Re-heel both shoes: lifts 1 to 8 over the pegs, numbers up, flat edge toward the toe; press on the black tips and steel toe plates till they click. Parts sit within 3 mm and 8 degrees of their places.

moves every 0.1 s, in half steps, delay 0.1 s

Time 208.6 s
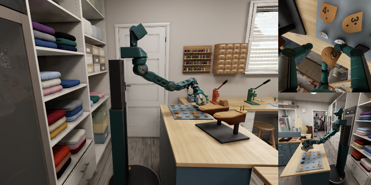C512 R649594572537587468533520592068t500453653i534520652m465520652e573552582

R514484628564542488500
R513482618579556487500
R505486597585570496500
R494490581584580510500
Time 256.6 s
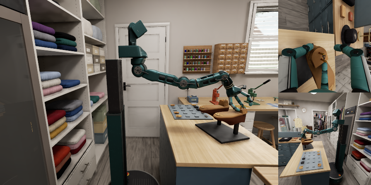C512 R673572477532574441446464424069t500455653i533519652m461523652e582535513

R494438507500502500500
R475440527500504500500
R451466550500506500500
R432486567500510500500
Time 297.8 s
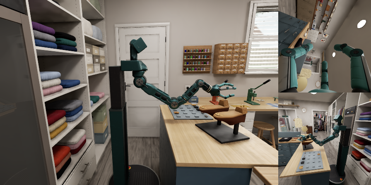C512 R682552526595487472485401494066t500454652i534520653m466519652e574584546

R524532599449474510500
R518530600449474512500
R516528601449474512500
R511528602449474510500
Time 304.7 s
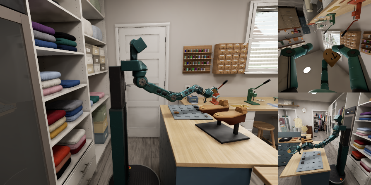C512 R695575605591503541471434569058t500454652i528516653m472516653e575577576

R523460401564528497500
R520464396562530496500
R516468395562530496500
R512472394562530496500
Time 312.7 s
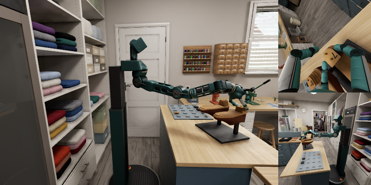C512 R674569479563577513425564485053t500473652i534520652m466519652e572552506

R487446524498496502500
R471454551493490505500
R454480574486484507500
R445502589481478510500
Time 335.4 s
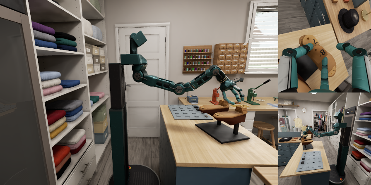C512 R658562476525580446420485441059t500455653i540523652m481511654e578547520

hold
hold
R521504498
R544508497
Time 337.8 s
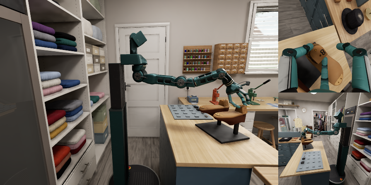C512 R668568475525581446420486442059t500455653i540523652m481511653e581535521

Rt500473498m491505500
Rt500471497m490506500
Rt500491498m494503500
Rt500508500m501499499
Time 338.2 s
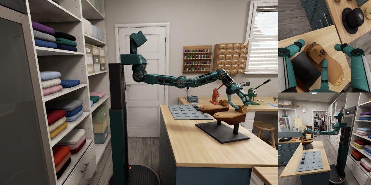C512 R668569475524581446420486442078t500428651i535520652m473516653e581535521

Rt500515501m504498499
Rt500512501
hold
hold
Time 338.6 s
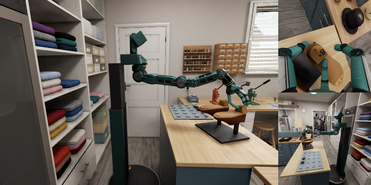C512 R668568475524581446420486442067t500442652i534520652m475514652e581535521

hold
R498472512500498500500
R496450530
R495456564500494500500
R490484596500490502500
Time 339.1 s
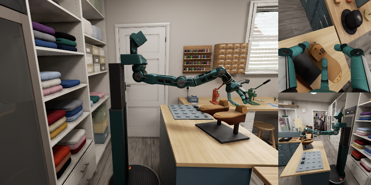C512 R668563478525581447420486441066t500444652i534520652m476514652e582535522

R487496612500488502500
R487498612500486502500
R487498612502484502500
R487500610502484500500
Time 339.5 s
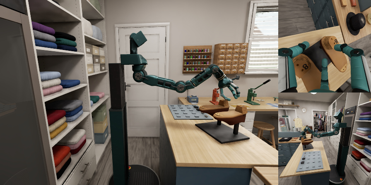C512 R666561500529581449426485434066t500444652i534520652m476514652e582547532

R487510610502484500500
R488522608502482502500
R488536606500482502500
R490544600500482502500
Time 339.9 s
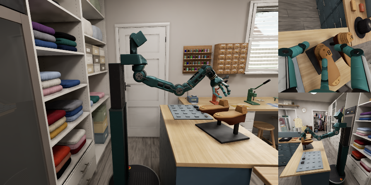C512 R663562523535581454435485425066t500444652i534520652m476514652e582556543

R490548600502482502500
R490548600502480500500
R488548600502480500500
R488546600500482500500
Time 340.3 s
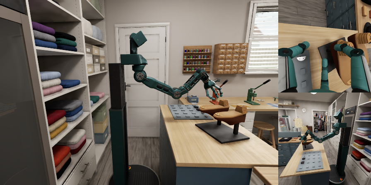C512 R661572544540582459446485417066t500444652i534520652m476514652e578565554

R490546600500482500500
R490548600502482502500
R490548600502482502500
R490548600502482500500
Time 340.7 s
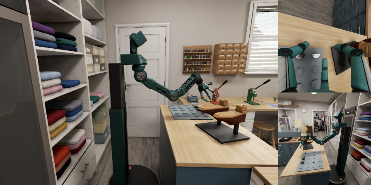C512 R659581563545582464456485412066t500444652i534520652m476514652e574572563

R488550600500482500500
R488548600500482500500
R490548600502484500500
R490546598502486500500
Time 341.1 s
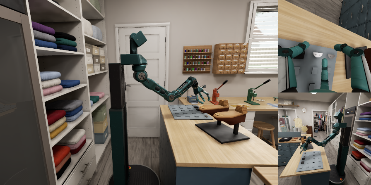C512 R657592587549582471469485406066t500444652i534520652m476514652e569576572

R490548600502488500500
R490546598500488500500
R490542588500490500500
R492534570500492500500
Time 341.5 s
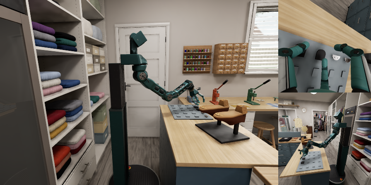C512 R655603608551583476478485404066t500444652i534520652m476514652e565577581

R495518542
R499504514
hold
hold
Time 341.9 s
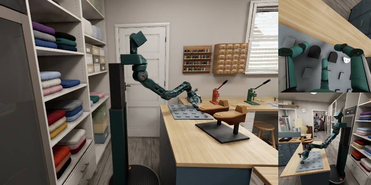C512 R654607618551583477481485403066t500444652i534520652m476514652e564575585

hold
R500526500
R500548500502498500500
R498548498
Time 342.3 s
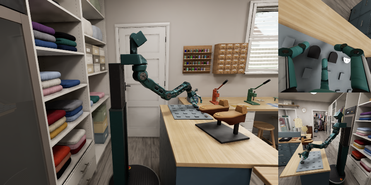C512 R654609618552583478481485403066t500444652i534520652m476514652e564576585

R498530498
R498516500
hold
hold
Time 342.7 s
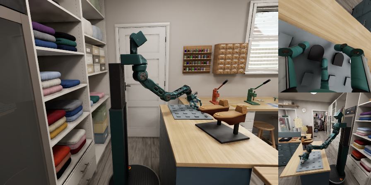C512 R654616618551583479482486403065t500444652i534520652m476514652e563578584

Rm500500501
Rt500512500
Rm508496501
Rm508496501
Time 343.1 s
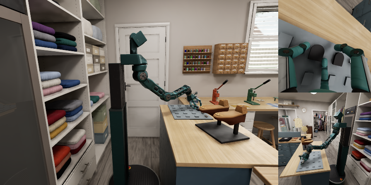C512 R654616618551583479482486403061t500449652i534520652m477513653e563578584

Rm508495501
Rm509495500
Rt500502500m509495499
Rt500504500m511493497
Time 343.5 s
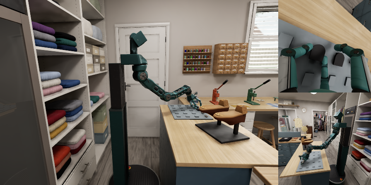C512 R654616618551583479482486403052t500454652i534520652m484509655e563578584

Rt500506500m514492494
Rt500509500m514492492
Rt500512499m510494494
Rt500516497m505497495
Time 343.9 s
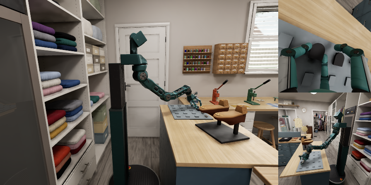C512 R654616618552583479482486403049t500451653i534520652m490506653e563578584

hold
hold
hold
hold
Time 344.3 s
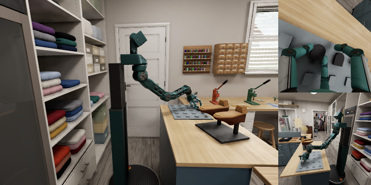C512 R654616618552583479482486403050t500456653i534520652m485508653e563578584

R500498500
hold
R502498500
hold
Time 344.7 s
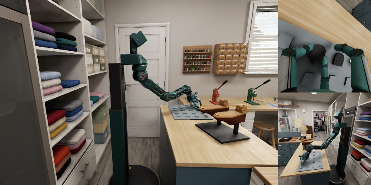C512 R654616618551583479482486403050t500456652i534520652m485509653e563578584

hold
hold
R499470487
R500442471
R504434442500498500500
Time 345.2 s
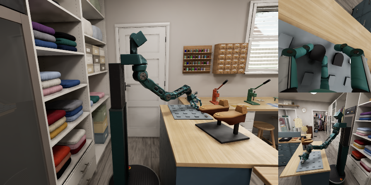C512 R654614617551583479482486403050t500456652i534520652m485509653e563578584

R505444415500496500500
R505448399500494500500
R505450397500494502500
R505450397498494502500
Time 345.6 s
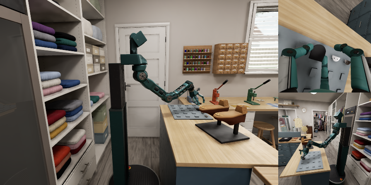C512 R655601602553583480485486402050t500456652i534520652m485509653e565579576

R505450399498494502500
R505450399500494502500
R505450397500494500500
R505448395500492500500
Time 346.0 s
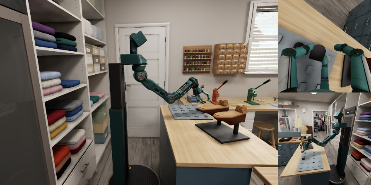C512 R655592583553583482490485402050t500456652i534520652m485509653e569578564

R505450397500492502500
R507448397500492502500
R505450399500492502500
R505450399500494500500
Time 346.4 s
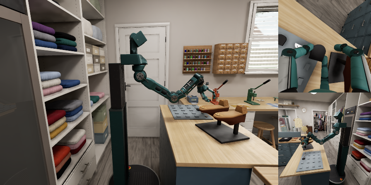C512 R657580558554583486496486401050t500456652i534520652m485509653e574572551

R507450399500494500500
R512446400501496496500
R516444401501496494500
R516452401501496494500
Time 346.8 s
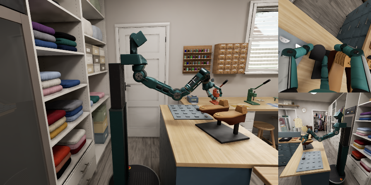C512 R658569537555583489501486401050t500456652i534520652m485509653e578562537

R513460397499496496500
R508478391498496500500
R502492390498494502500
R494504403499492506500
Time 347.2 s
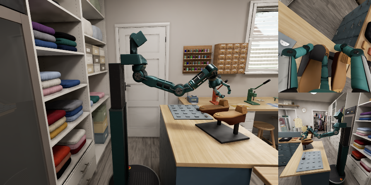C512 R661561515557581490503486401050t500456652i534520652m485509653e579550524

R488508422498492508500
R490506457
R497502485498498502500
hold
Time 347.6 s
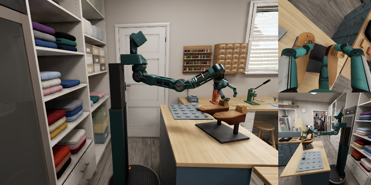C512 R659562499554584493509486401050t500456652i534520652m485509653e577540514

hold
hold
hold
R507502524500498498500
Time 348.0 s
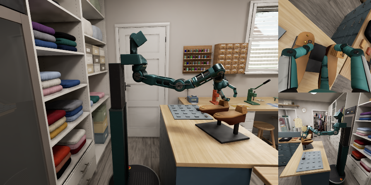C512 R659562499554584492509485402050t500456652i534520652m485509653e577540514

R515506548500494498500
R518508561500492498500
R517508555500494498500
R511508535500496498500
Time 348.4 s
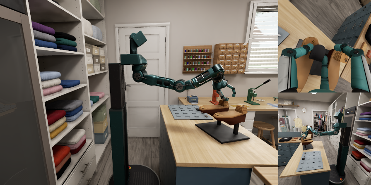C512 R662563506556583494512485402050t500456652i534520652m485509653e578542518

R504508511
R500508500
R498510498
R500508500
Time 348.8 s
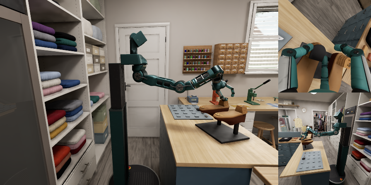C512 R663565511556583495514485402050t500456652i534520652m485509653e579544520

R500506500
R500504502
R500502500
hold
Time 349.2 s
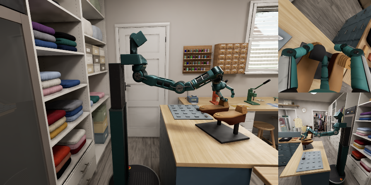C512 R663566511556582495514485402050t500456652i534520652m485509653e579545520

hold
Rt500490500i491495500m493504500
Rt500484499i490494500m491505499
Rt500478498
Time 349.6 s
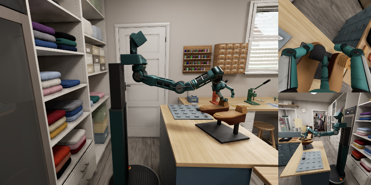C512 R663566511556582495514485402050t500455652i533519652m484509653e579545520

Rt500491499m494503500
Rt500504500m500500501
Rt500510501m502499500
Rt500508501m503498500
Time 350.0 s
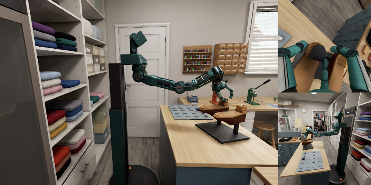C512 R663566511556583495514485402060t500440651i524514652m476514653e579545520

hold
hold
hold
R500480500
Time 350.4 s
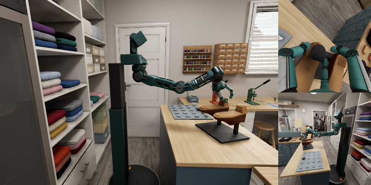C512 R663566511556582495514485402053t500447652i524514652m479512653e579545520

R500462502500502500500
R502458511501508504500
R502466521500514508500
R505468527498516510500
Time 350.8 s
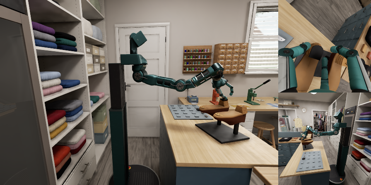C512 R663560512554584494511486402052t500448652i524514652m479512653e580541521

R505470526498516510500
R503480515
R499492504500504502500
R498500500
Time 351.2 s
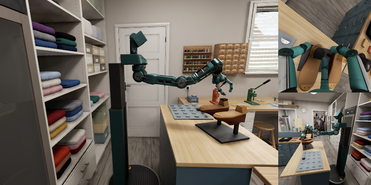C512 R664555516549586488503485401052t500448652i524514652m480512653e582536525

hold
Rt500512500i491495500m508495500
Rt500516502i492496501m508495501
Rt500509505i492496501m508495501
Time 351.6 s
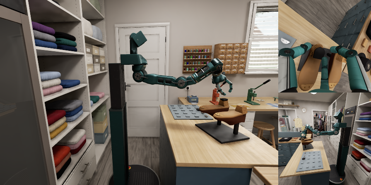C512 R664555516549586488502485401044t500453653i521512653m482510653e583536525

Rt500509504i492495501m509495499
R500500498t500513502i491495500
Rt500518499i492495499
Rt500520498
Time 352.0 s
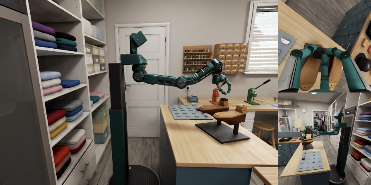C512 R664555516549586488503485401020t500468657i511507654m492505653e583536525

Rt500520496
hold
hold
R500516500t500503499
